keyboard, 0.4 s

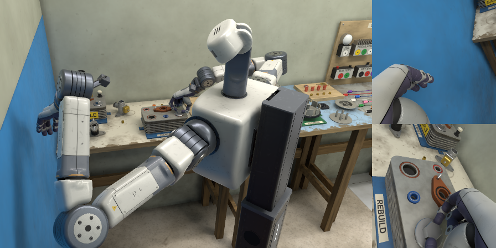R -5 791 1411, -6 100 -8, -91 -2 42, 12, tips 17 28 107, 18 64 108, 6 45 63, -10 43 56, -22 42 51. L -321 540 806, 0 100 0, 79 0 -61, 96, tips 15 12 123, 21 -106 124, 4 -106 125, -13 -107 122, -28 -104 102. Base. Camera 879, 2 52 86, 100 -3 0

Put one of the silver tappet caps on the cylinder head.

R> z6 thumb 0 -3 1 index 0 3 0 middle 0 -1 4 ring 0 -2 3 little 0 0 2
